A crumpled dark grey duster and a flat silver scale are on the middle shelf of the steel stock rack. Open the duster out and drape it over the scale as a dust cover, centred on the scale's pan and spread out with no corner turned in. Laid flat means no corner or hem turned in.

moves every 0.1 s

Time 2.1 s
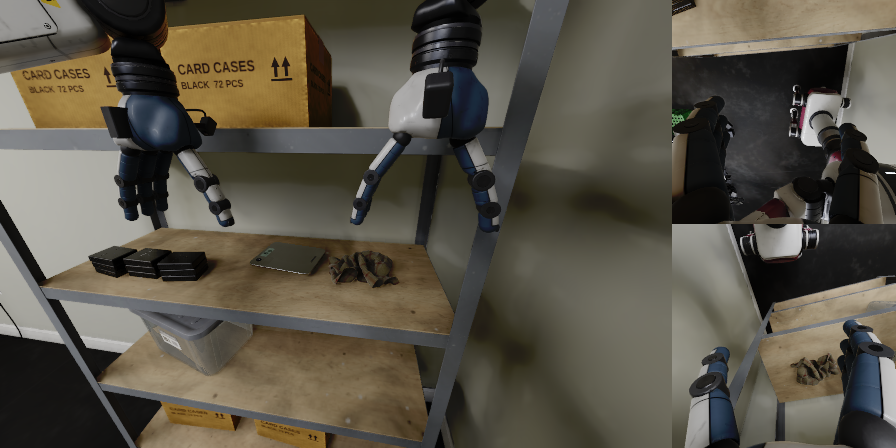C522 R526522316500600500405500530126t500425645i523574647m500574647r477574647e576480256 L443526329500600500595500470126t500576645i523426647m500426647r477426647e385498284

hold
Li500498499r500498499
Li500490495r500490495
Li500486493r500486493
Li500480489r500480489
Li500485491r500485491
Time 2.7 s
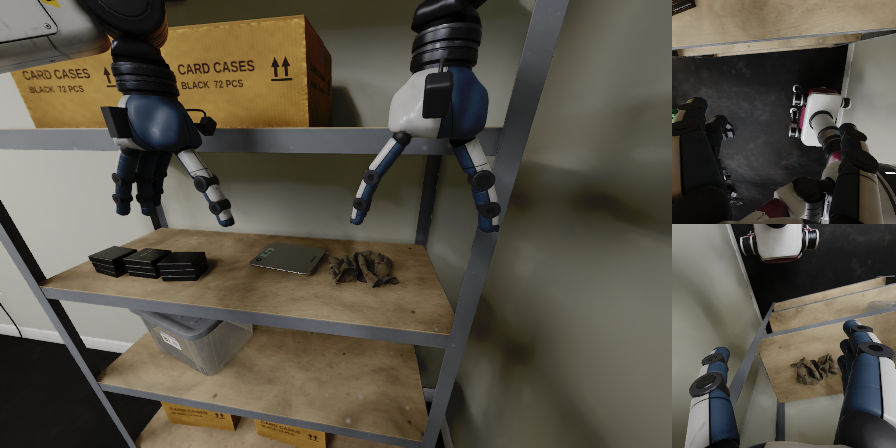C522 R525522316500600500405500530126t500425645i523574647m500574647r477574647e576480256 L443526329500600500595500470126t500576645i523408638m500426647r477408638e385498284

Li500487491r500487491
Li500492493r500492493
Li500494495r500494495
hold
Ri500503499r500503499
Ri500511495r500511495
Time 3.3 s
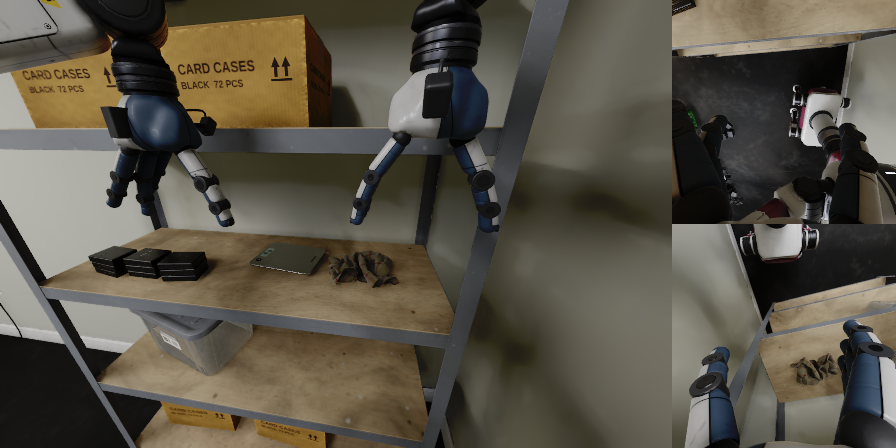C522 R525522316500600500405500530126t500425645i523574647m500574647r477574647e576480256 L443526329500600500595500470126t500576645i523397629m500426647r477397629e385498284

Ri500517491r500517491
Ri500519489r500519489
Ri500516489r500516489
Ri500512491r500512491
Ri500508493r500508493
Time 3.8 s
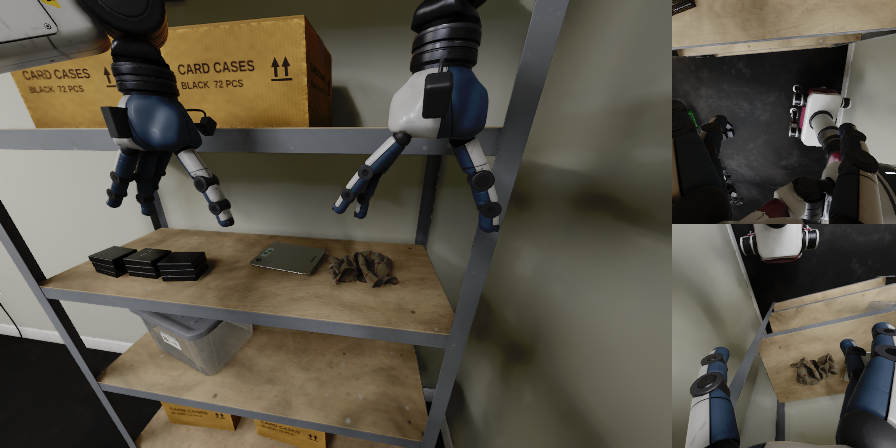C522 R525522316500600500405500530126t500424645i523598633m500574647r477598633e576480256 L443526329500600500595500470126t500576645i523397629m500426647r477397629e385498284

Ri500505496r500505496
hold
Re503504505
Re509512512
Re512517517
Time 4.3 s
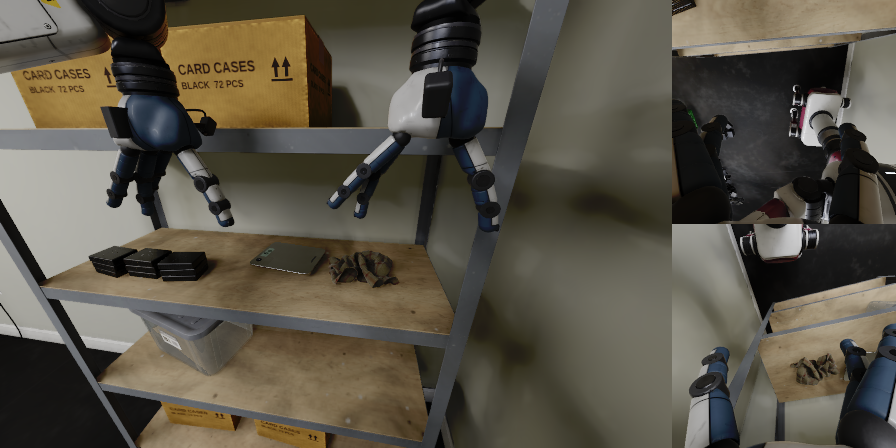C522 R525522316500600500405500530126t500424645i523603629m500574647r477603629e577482258 L443526329500600500595500470126t500576645i523397629m500426647r477397629e385498284

Re512519518
Re510520519
R500501500500501500500t500506500m500494500e507518517 Lt500494500m500506500
R500503501501504500500t500512500m500488500e505511509 L499503500500503498500t500488500m500512500
R500505503502508501500t500511500m500489500 L499506501499506495500t500489500m500512500e491516506
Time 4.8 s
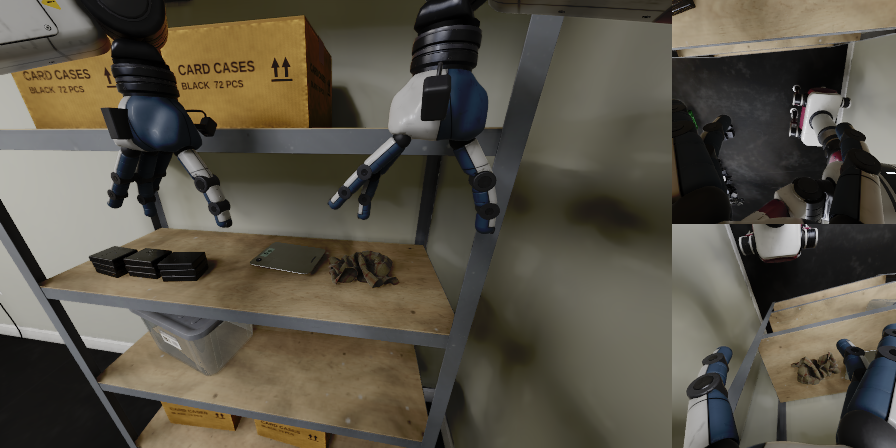C522 R526522316500600500405500531124t500428645i523603629m500570647r477603629e582491267 L443526329500600500595500469124t500572645i523397629m500430647r477397629e384499284

R498509505503514503500t500510499m500490499 L498510501499510491500t500490499m500511499e485528510
R498513507504520504500t500507499m500489499 L497515501500514487500t500493500m500511500e480536508
R499517508505527505500t500506500m500489500 L496520501501518483500t500494500m500511500e476545505
R499519510506531507500t500506500m500488500 L495522501502521481500t500494500m500512500e476546500
R498521511506533508500t500507500m500487500 L494523501503522480500t500493499m500512500
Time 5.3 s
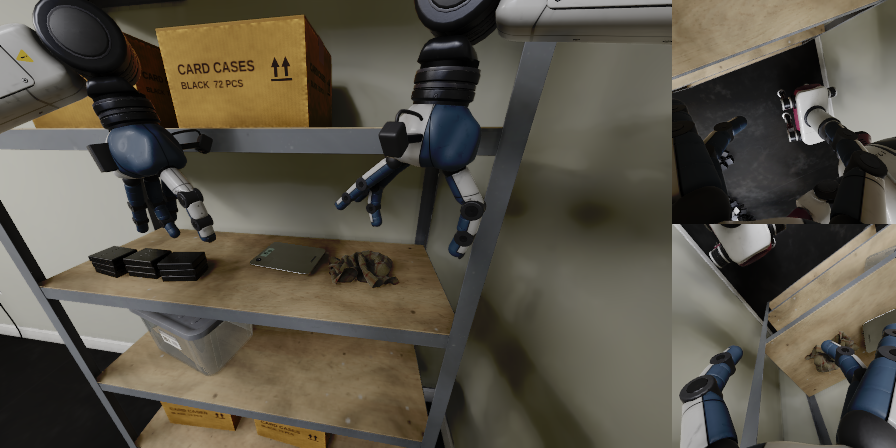C522 R525530320494599510426489567090t500442645i523603629m500550647r477603629e587491264 L442534329526597497579477443090t500558646i523397629m500451647r477397629e374518287

R498522513505533509500t500508500m500488500 L495523502505521479500t500492499m500512500
R499522516506533510500t500509500m500488500 L495523502507520478500t500492499m500512500
R499523520506532511500t500509500m500488500e510503497 L495524501508520478500t500491500m500512500
R500525524507532512500t500509500m500488500e507504500 L495524501509519478500t500491500m500512500
R501527528507532512500t500509500m500495500e505505502 L495525501511517478500t500490500m500506500
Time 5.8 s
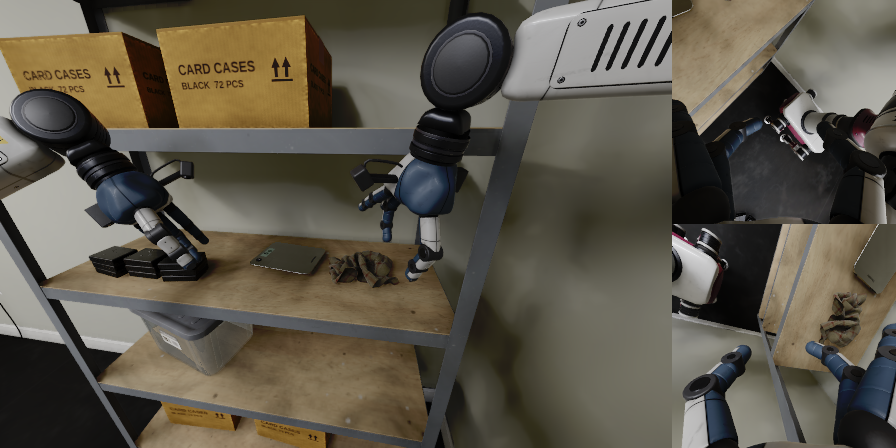C522 R524542330487596527481471594061t500453645i523603629m500531647r477603629e591492262 L440547330559580492540463416061t500547645i523397629m500468647r477397629e364540279

R500528531508531513500t500509500m500496500 L494525500513516478500t500491500m500505500
R500529534508531514500t500510500 L493525498513514477500t500489500m500504500
R501531537509530515500t500511500m500498500 L492526497514511476500t500488500
R501532540509529517500t500501500m500497500e494507510 L491526495514509475500t500488500
R501532542510528518500t500509498i500497503m500485496r500497503e491509513 L489526492514506474500t500496499i500501501m500509498r500501501
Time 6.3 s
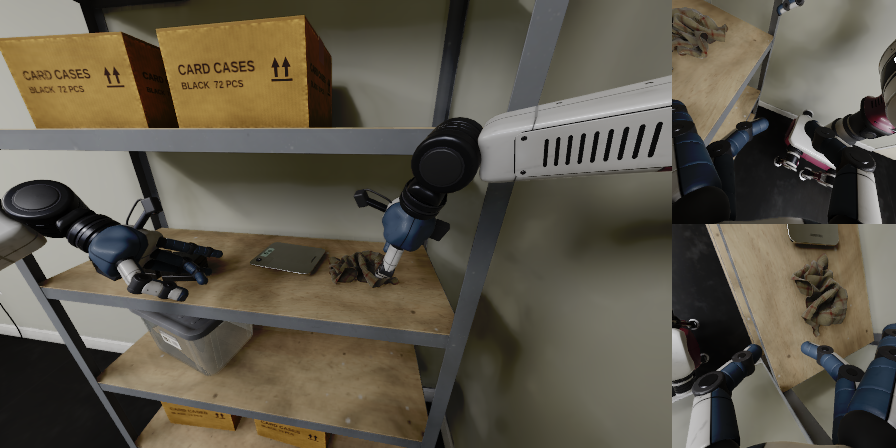C522 R524558349484586548542462583044t500465645i523603629m500527647r477603629e590494266 L437560328586550491504476403040t500532645i523397629m500474647r477397629e359559265

R502532543510528519500t500506499i500499500m500499500r500499500e486508515 L488526490513503473500t500499500i500501500m500501500r500501500e502549464
R502531542510527520500m500504501e481508516 L485525485510499472500t500496499m500504499
R501530540509524521500i500501499r500501499e480510517 L483524482507497472500t500487497i500502502m500514495r500502502e518561460
R501526535508520519500i500502498r500502498e483513517 L484521482504497476500t500497500i500497497m500497500r500497497e523558466
R501521528506516516500m500501500 L488516485502498480500t500500501m500493502
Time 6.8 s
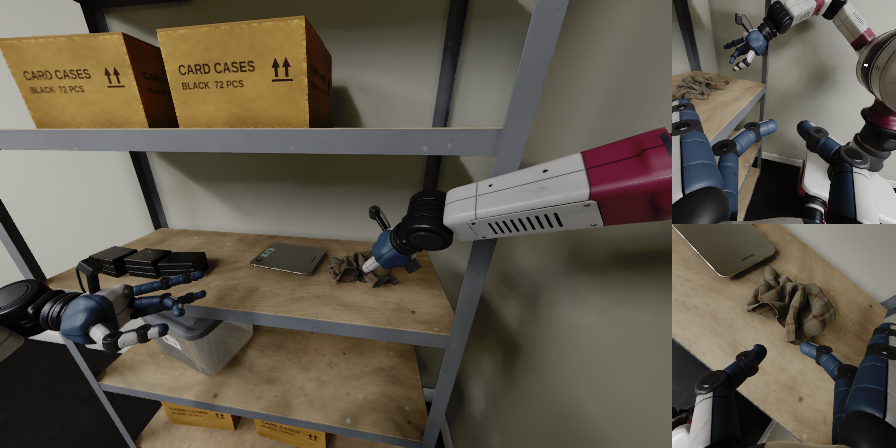C522 R525574371482571568584475548038t500471644i523599632m500527647r477599632e581500275 L430571321600504498499493400021t500524643i523401632m500485644r477401632e365589245

R501515520505511511500i500504496r500504496 L492511490501498487500
R500508512503506506500i500503497r500503497 L496506493500499492500i500497498r500497498
R500503505502503503500i500503498r500503498 L498503497
Li500497497r500497497
Ri500504496r500504496 L500500500
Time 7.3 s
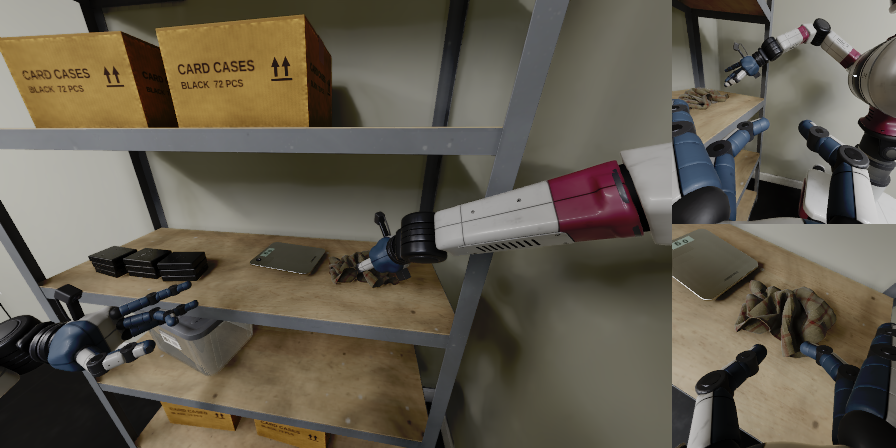C522 R525578376482566573591483537038t500471644i523600631m500527647r477600631e580504278 L427574318599490500500494400033t500526645i523399630m500475647r477399630e370596239

Ri500502498r500502498
R500500501
R500503504
R499507508
R498513514
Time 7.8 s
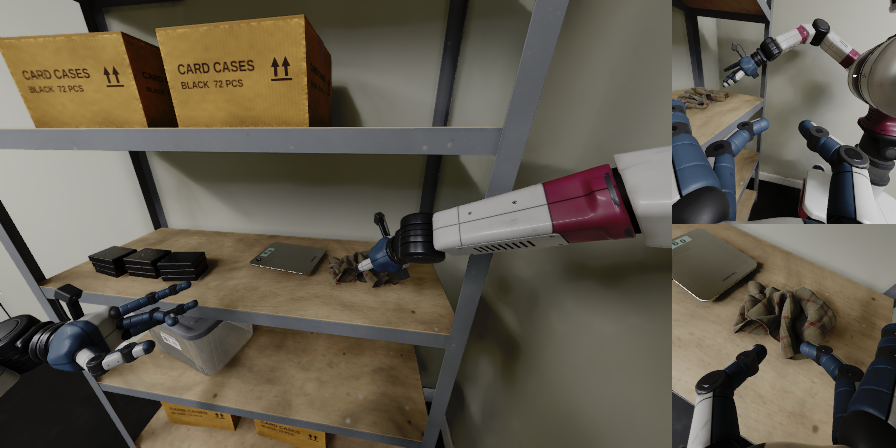C522 R525579378482565573591483537038t500471644i523602629m500527647r477602629e579506279 L427574317599490500499494400033t500526645i523397629m500475647r477397629e370596239

R498519521
R497524527500500499500
R497525528
R496521525
R497516519
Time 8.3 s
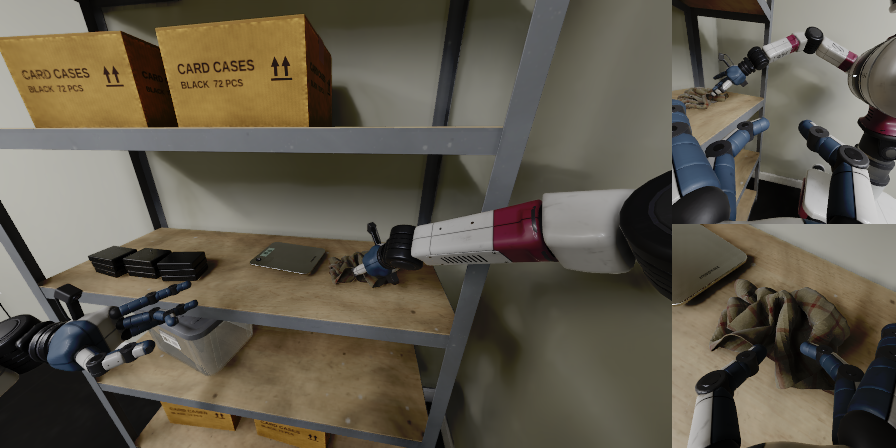C522 R523591391483566573591483537038t500471644i523602629m500527647r477602629e572519287 L427574317600490500500494400033t500526645i523397629m500475647r477397629e370596239

R497511513
R498507508
R499503504
hold
hold
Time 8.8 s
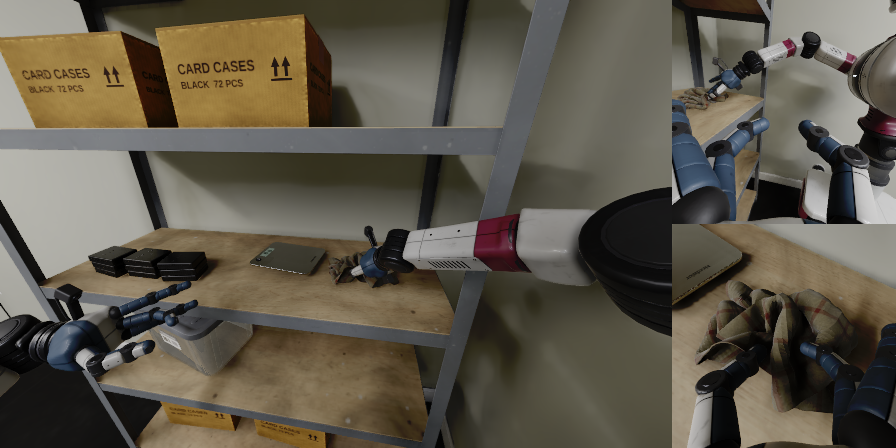C522 R522594395483566573591483537038t500471644i523602629m500527647r477602629e569524289 L427574317599490500499494400033t500526645i523397629m500475647r477397629e370596239

R500500500
Rt500502501m500497500
Rt500504501m500495500
Rt500504500m500495500
Rt500505500m500495500
Rt500506500m500495500
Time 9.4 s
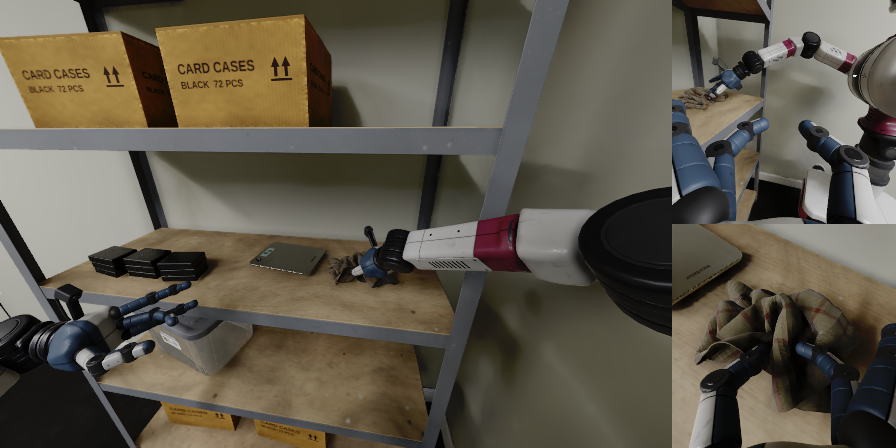C522 R522594395483566573591482537029t500474645i523602629m500522647r477602629e569524289 L427574317599490500499494400033t500526645i523397629m500475647r477397629e370596239

Rm500495500
Rt500505500m500495500
Rt500505500m500495500
Rt500505500m500495500
Rt500505500m500495500
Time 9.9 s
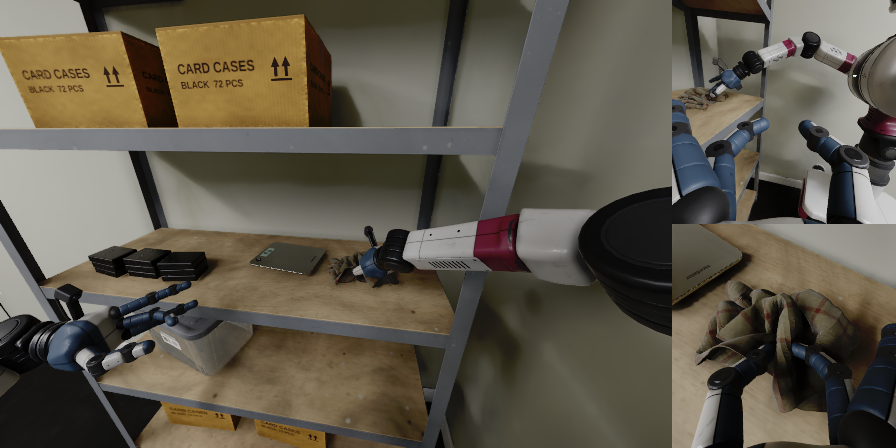C522 R522594395483566573591482537015t500482645i523602629m500514647r477602629e569524289 L427574317599490500499494400033t500526645i523397629m500475647r477397629e370596239

Rt500505500m500495500
Rt500505500m500495500
Rt500505500m500494500
Rt500505500m500494500
Rt500505500m500494500
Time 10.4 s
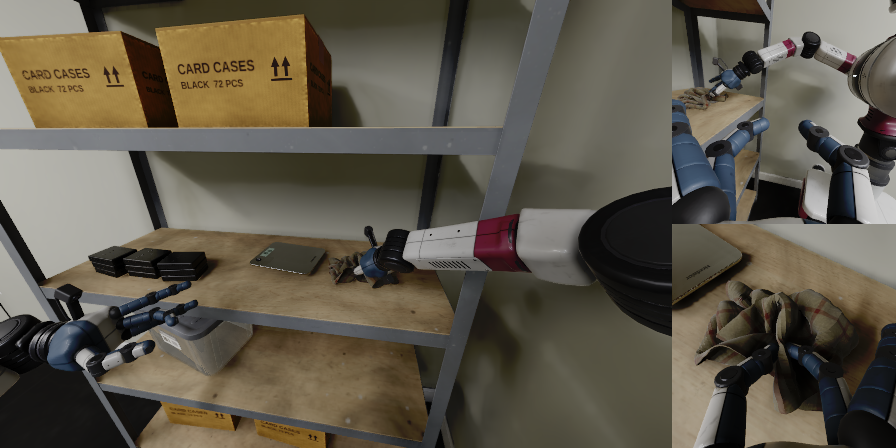C522 R522594395483566573591482537000t500489646i523602629m500507648r477602629e569524289 L427574317599490500499494400033t500526645i523397629m500475647r477397629e370596239

Rt500505500m500494500
Rt500506499m500493499
Rt500503499m500496498
Rt500513494i500498502m500481490r500498502
Rt500524487i500494505m500466478r500494505
Rt500532480m500454464
Ri500494505r500494505
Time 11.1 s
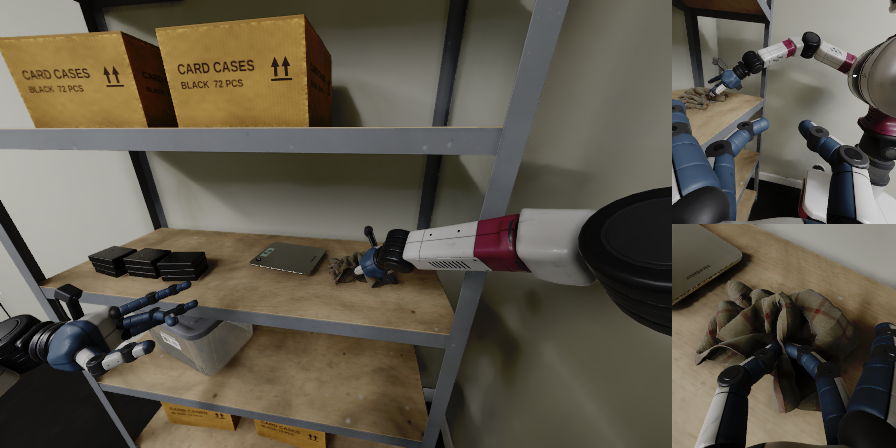C522 R522594395483566573591482537000t500490646i523597634m500506648r477597634e569524289 L427574317599490500499494400033t500526645i523397629m500475647r477397629e370596239

Ri500494505r500494505
Ri500493505r500493505
Ri500493505r500493505
hold
Ri500495503r500495503
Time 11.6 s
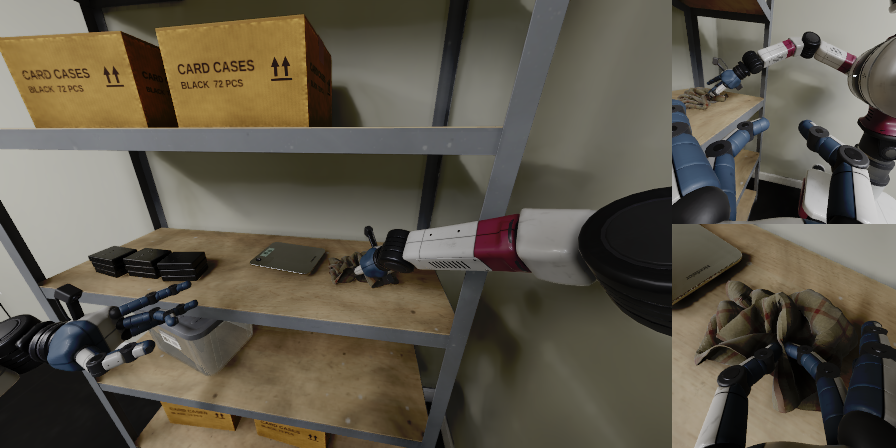C522 R522594395483566573591482537000t500490646i523589640m500506648r477589640e569524289 L427574317599490500499494400033t500526645i523397629m500475647r477397629e370596239

Ri500497502r500497502
hold
Ri500498501r500498501
Ri500499500r500499500
hold
Ri500498501r500498501
Ri500496502r500496502
hold
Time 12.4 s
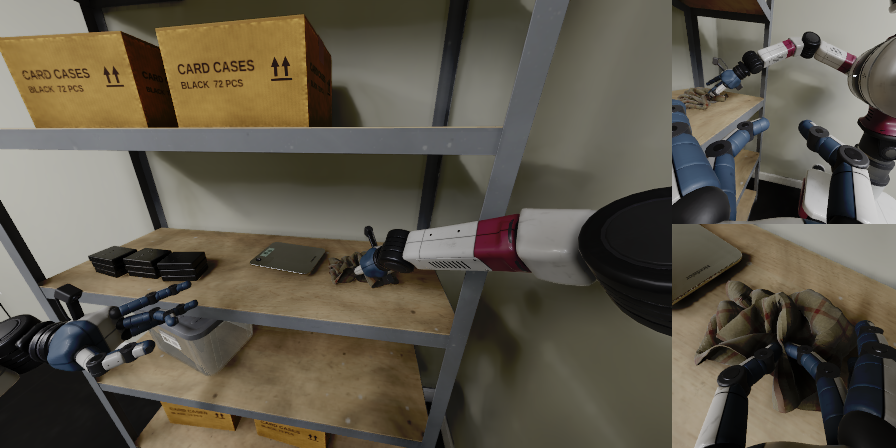C522 R522594395483566573591482537000t500490646i523583643m500506648r477583643e569524289 L427574317599490500499494400033t500526645i523397629m500475647r477397629e370596239

hold
Ri500497501r500497501
hold
Ri500497501r500497501
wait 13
R499496499
R498490497501499500500
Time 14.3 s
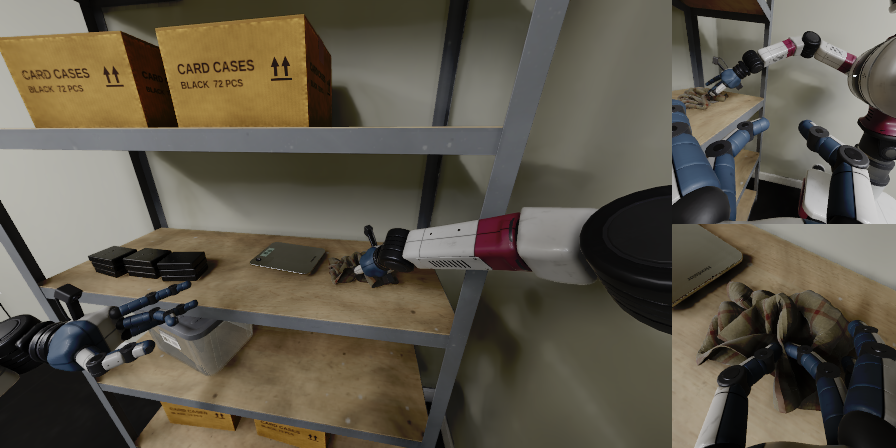C522 R522594395483566573591482537000t500490646i523578645m500506648r477578645e569523289 L427574317599490500499494400033t500526645i523397629m500475647r477397629e370596239

R496481493503497501500
R494473490504496501500 L500500500
R492464486505495501500e511475488
R490458483506495501500
R488457480506494501500
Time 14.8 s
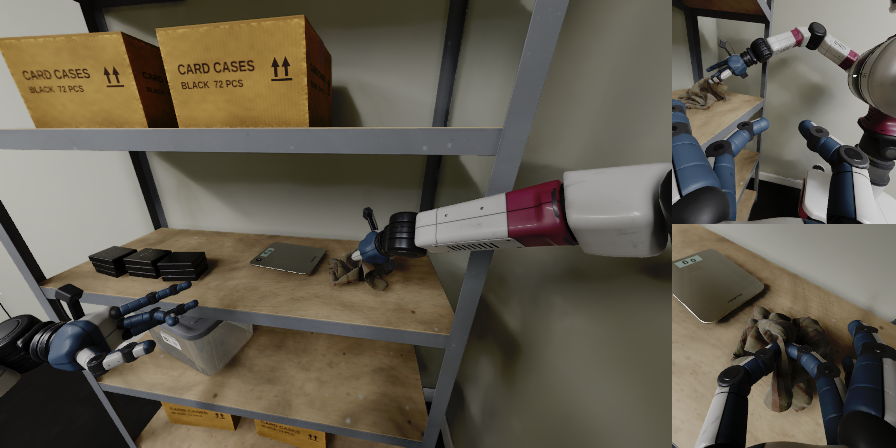C522 R518575388476558578588480543000t500490646i523578645m500506648r477578645e574512284 L427574318599490500499494400033t500526645i523397629m500475647r477397629e370596240

R486459477504492500500
R483465472501491500500
R479470467498490500500
R477477463495489499500e506479483
R475483461492488499500e513491489
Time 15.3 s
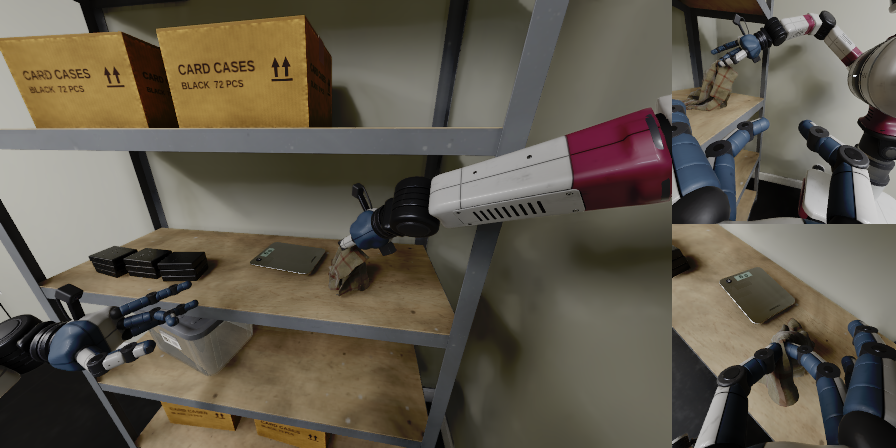C522 R509560373464559573580480556000t500490646i523578645m500506648r477578645e577497274 L427574318599490500499494400033t500526645i523397629m500475647r477397629e370596240

R474488460491487499500e517501495
R474490460491486500500e518506498
R474488461492486500500e517510501
R474485464492486501500e515511502
R475482467493486502500e509509503
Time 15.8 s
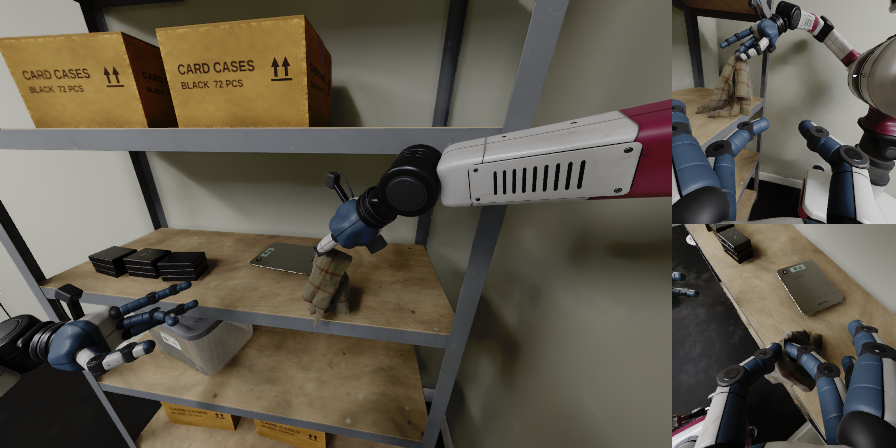C522 R495553352450568553565489575000t500490646i523578645m500506648r477578645e585499272 L427574318599490500499494400033t500526645i523397629m500475647r477397629e370596240

R475479470495487503500e507507502
R476476473497488504500e505507503
R477474477498489505500e504508504
R478472480498489505500
R478472481499490505500
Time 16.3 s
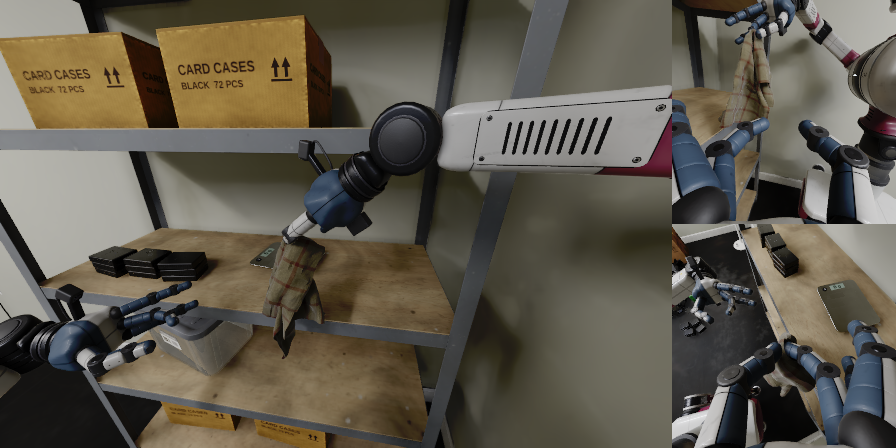C522 R482540338435567538548497588000t500490646i523578645m500506648r477578645e587502274 L427574318599490500499494400033t500526645i523397629m500475647r477397629e370596240

R478471481500490506500
R479471481500490506500
R481474483500491505500
R483477486501493505500e496505505
R488483490501495504500e498505504
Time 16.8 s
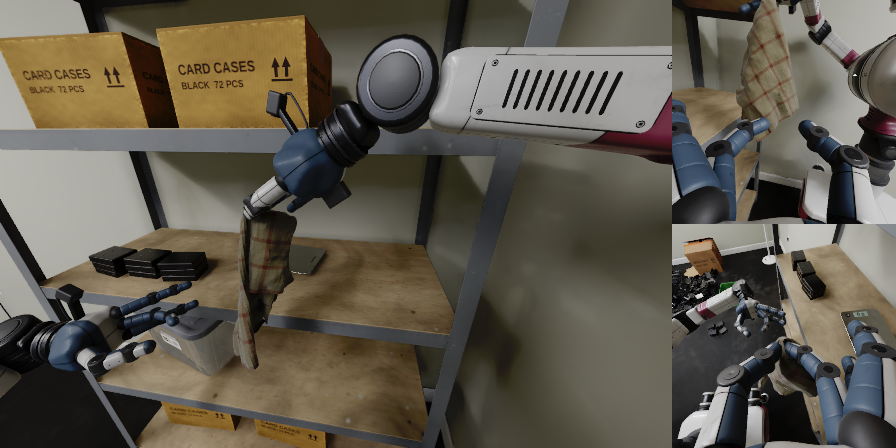C522 R470524328424559526532500595000t500490646i523578645m500506648r477578645e584503275 L427574318599490500499494400033t500526645i523397629m500475647r477397629e370596240

R493490493500496503500
R497495497
hold
hold
hold
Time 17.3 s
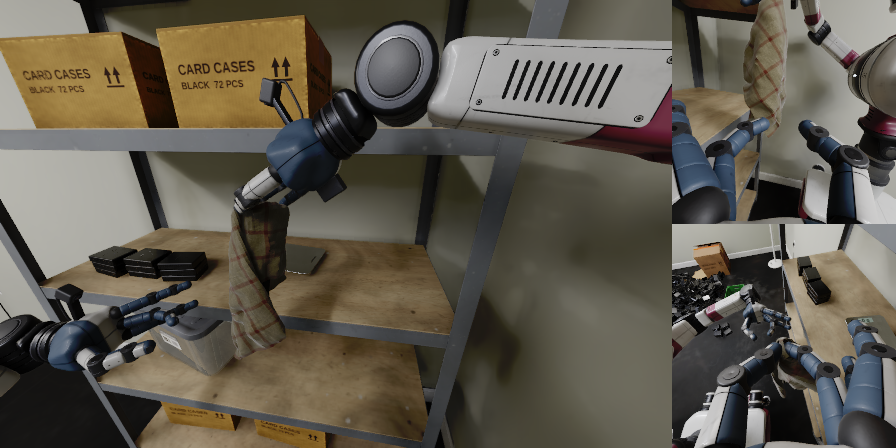C522 R469522327422558524530501595000t500490645i523578645m500506648r477578645e583504276 L427574318599490500499494400033t500526645i523397629m500475647r477397629e370596240

hold
hold
hold
hold
hold
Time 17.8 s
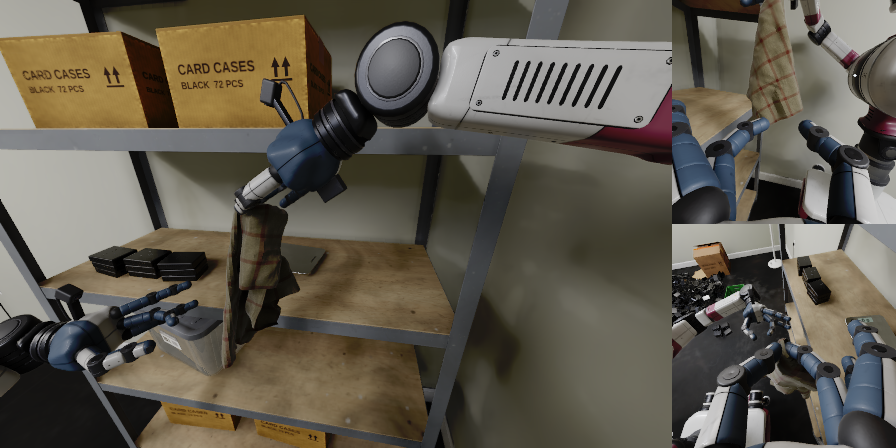C522 R469522327422558524530501595000t500491645i523578645m500506648r477578645e583504276 L427574318599490500499494400033t500526645i523397629m500475647r477397629e370596240

hold
hold
hold
hold
hold
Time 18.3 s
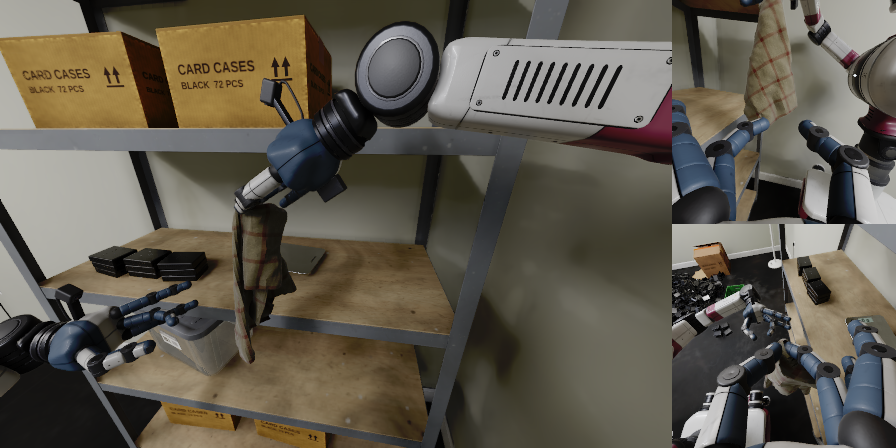C522 R469522327422558524530501595000t500491645i523578645m500506648r477578645e584504276 L427574318599490500499494400033t500526645i523397629m500475647r477397629e370596240

hold
hold
hold
hold
hold
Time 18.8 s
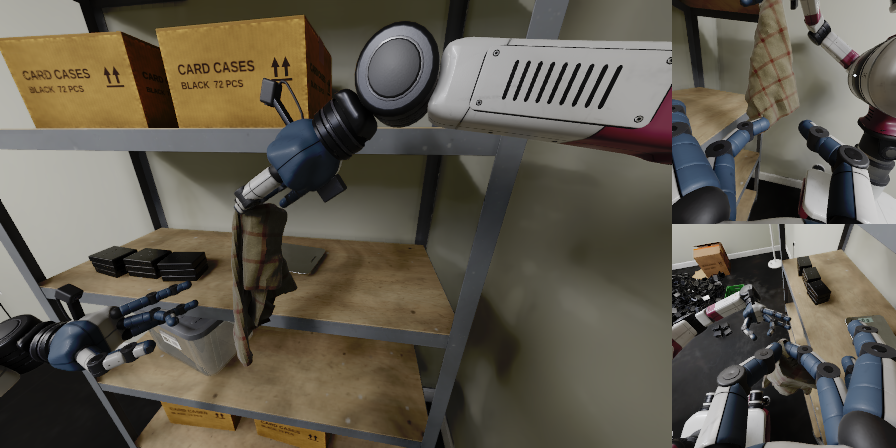C522 R469522327422558524530501595000t500491645i523578645m500506648r477578645e583504276 L427574318599490500499494400033t500526645i523397629m500475647r477397629e370596240

hold
hold
hold
hold
hold
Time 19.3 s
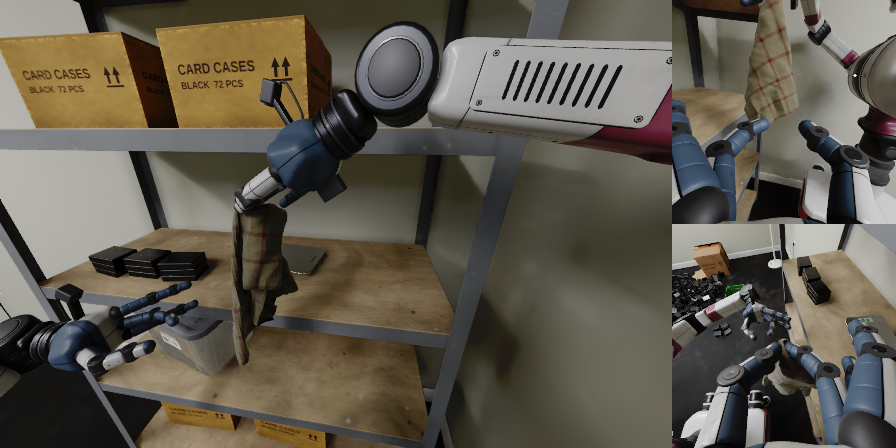C522 R469522327422558524530501595000t500491645i523578645m500506648r477578645e583504276 L427574318599490500499494400033t500526645i523397629m500475647r477397629e370596240

hold
hold
hold
hold
hold
hold
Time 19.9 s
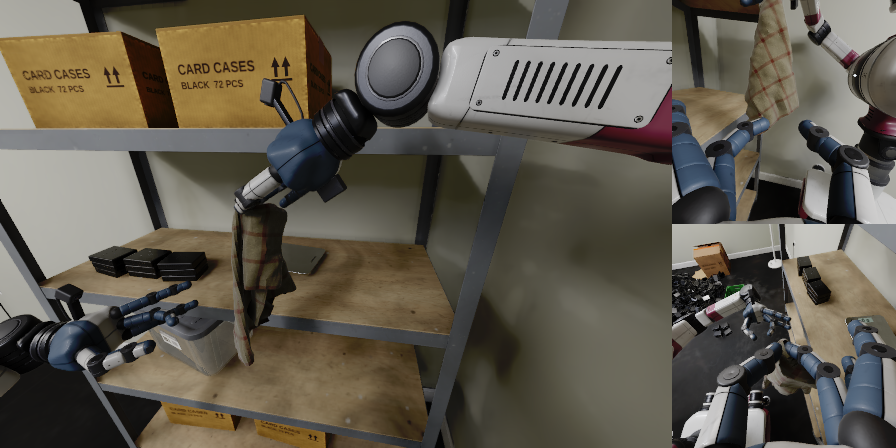C522 R469522327422558524530501595000t500491645i523578645m500506648r477578645e583504276 L427574318599490500499494400033t500526645i523397629m500475647r477397629e370596240

R500500500500501499500 L503502502499500501500
R500499500500503499500 L507506505497500503500
R500498499500505499500 L514511510494499506500
R501498499499508499500 L520515514492498507500
R502497499499510498500 L525517515492492506500
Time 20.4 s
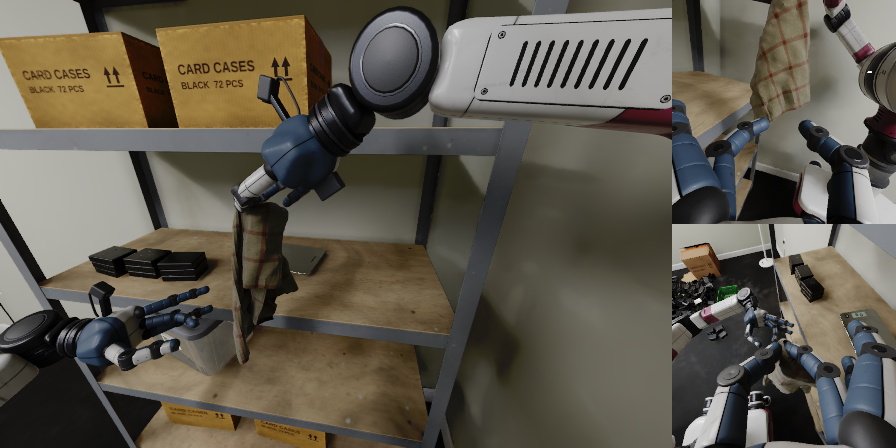C522 R469521326426560530538501592000t500491645i523578645m500506648r477578645e583499273 L434580322600498503502485401033t500526645i523397629m500475647r477397629e368593242

R501496499500512498500 L527517514493486503500
R501496499500513498500 L524514511496482498500
R501496498500514499500 L520510508499481495500
R502496499500514499500e489475477 L516508506500483493500e515518475
R502496499501514500500e487476477 L512506504501486493500
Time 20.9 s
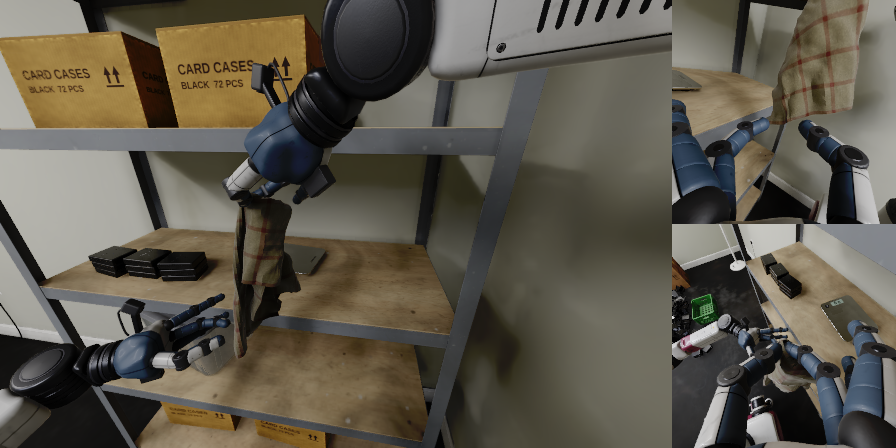C522 R470520326435561546558500582000t500491645i523578645m500506648r477578645e578485262 L444585328595494530528479406033t500526645i523397629m500475647r477397629e373600233

R501496500501514500500 L508504503501491494500
R501496498501514500500 L505502501501495496500
R501496499502514501500
R502497499503513502500e483483476 L500501500500499500500
R501498499502511502500 L500500500
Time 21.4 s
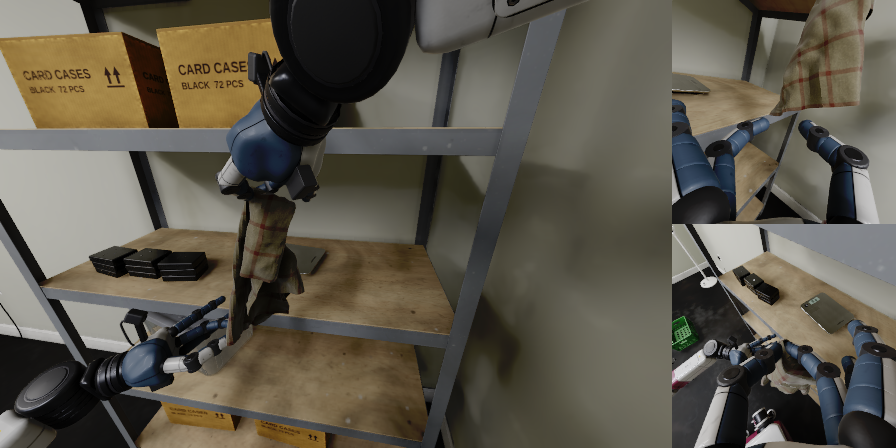C522 R472518326449558563577499563000t500491645i523578645m500506648r477578645e569474249 L447587329592488538535478409033t500526645i523397629m500475647r477397629e377604229

R501498500502509502500e489492487
R501498500502506501500
R500499499501504501500e497498498 L500500500
hold
hold
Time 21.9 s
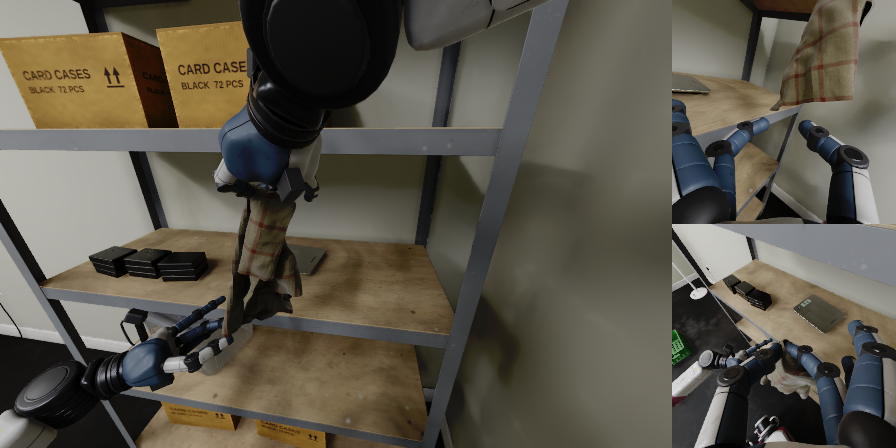C522 R472517326453556569583500556000t500491645i523578645m500506648r477578645e566472245 L447587329592488538535478409033t500526645i523397629m500475647r477397629e377604229

hold
hold
hold
hold
hold
hold
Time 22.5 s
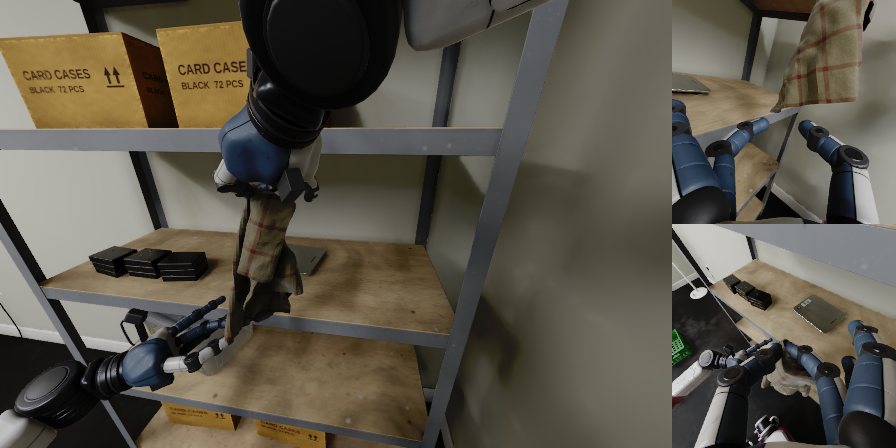C522 R472517326453556569582500557000t500491645i523578645m500506648r477578645e566472245 L447587329592488538535478409033t500526645i523397629m500475647r477397629e377604229

hold
hold
hold
hold
hold
hold
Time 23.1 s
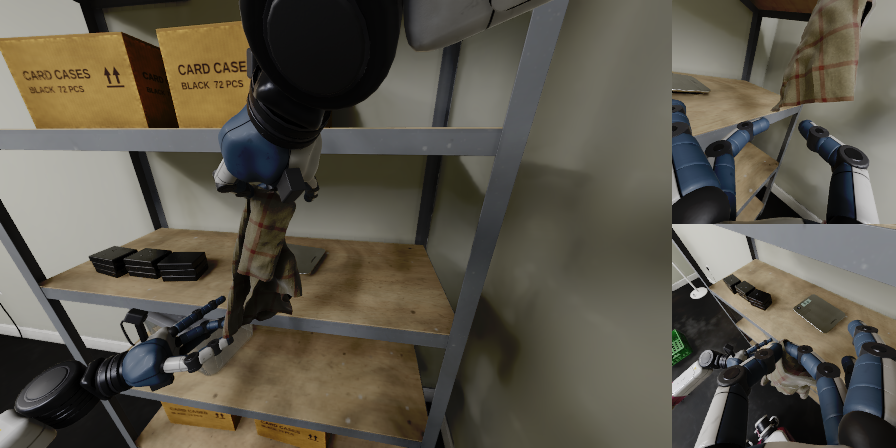C522 R472517326453556569582500557000t500491645i523578645m500506648r477578645e566472245 L447587329592488538535478409033t500526645i523397629m500475647r477397629e377604229

L505500502502499500500
L511501505504497500500
L520501509507495500500
L526500512509494500500
L528497513507495500500
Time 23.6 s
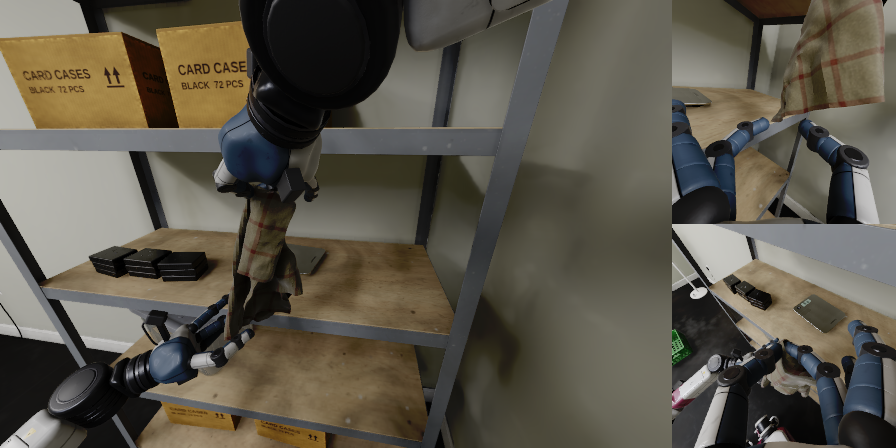C522 R472517326453556569582500557000t500491645i523578645m500506648r477578645e566472245 L456587333589483543541488410033t500526645i523397629m500475647r477397629e381609232

L525495512504497500500
L519495509
L512496506
L506498503
L502499501e495496503
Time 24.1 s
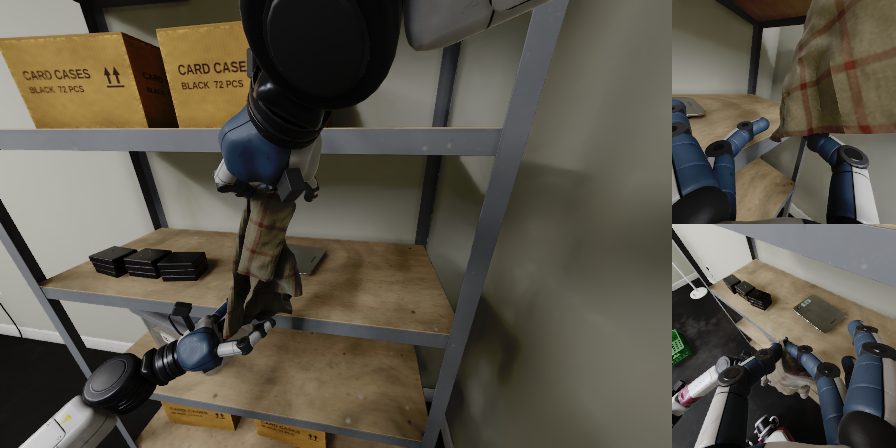C522 R472517326453556569582500557000t500491645i523578645m500506648r477578645e566472245 L463585337588482544543490410033t500526645i523397629m500475647r477397629e382611239

Le496497501
hold
Lt500496500m500505500
Lt500495500
Lt500495500m500506500
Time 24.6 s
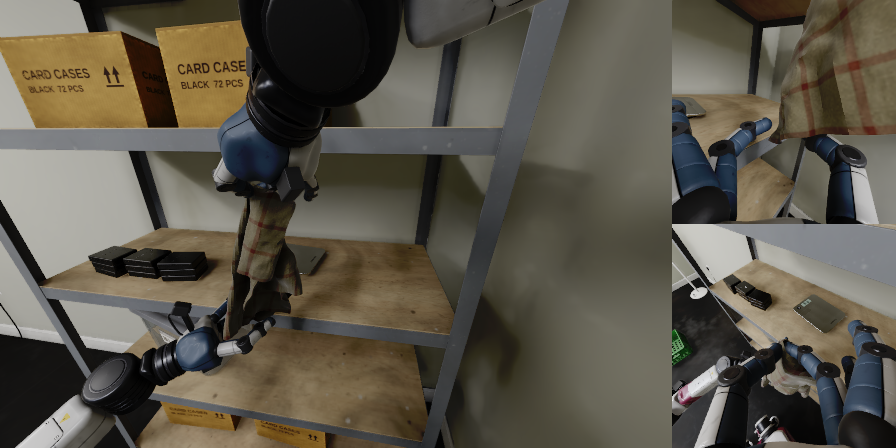C522 R472517326453556569582500557000t500491645i523578645m500506648r477578645e566472245 L463584337588482544543490410026t500523645i523397629m500479647r477397629e381610239

Lt500495500m500506500
Lt500495500m500505500
Lt500495500m500506500
Lt500495500m500506500
Lt500495500m500506500
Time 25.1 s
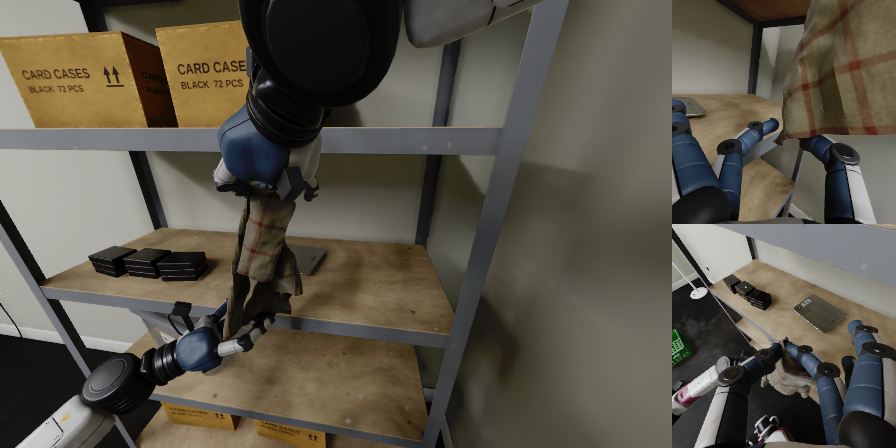C522 R472517326453556569582500557000t500491645i523578645m500506648r477578645e566472245 L463584337588482544543490410013t500517645i523397629m500486647r477397629e381610239

Lt500495500m500506500
Lt500495500m500506500
Lt500495500m500506500
Lt500495500m500506499
Lt500495500m500506499
Lt500494500m500506499
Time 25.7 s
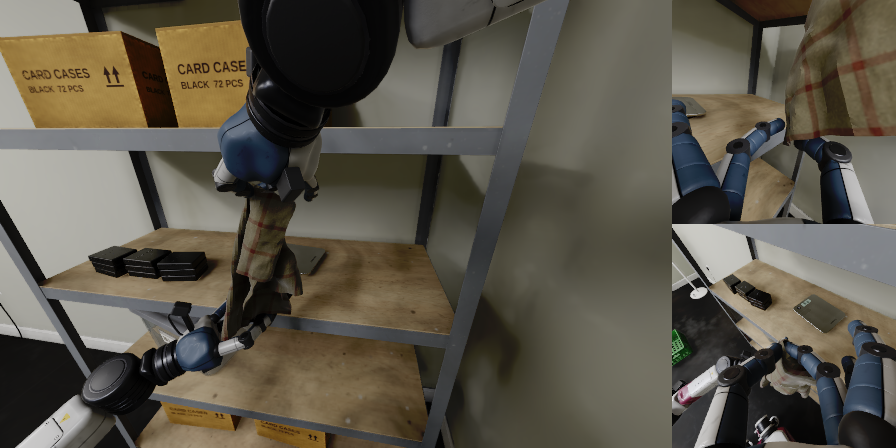C522 R472517326453556569582500557000t500491645i523578645m500506648r477578645e566472245 L463584337588482544543490410000t500510646i523397629m500494648r477397629e381610239

Lt500494499
Lt500492496i500501501m500512494r500501501
Lt500481490i500505504m500529483r500505504
L499500500t500471482i500506505m500542469r500506505
R500501502 L495499498498500500500t500469480i500506505m500545465r500506505
R499503504500499500500 L490497496495501500500i500506505r500506505
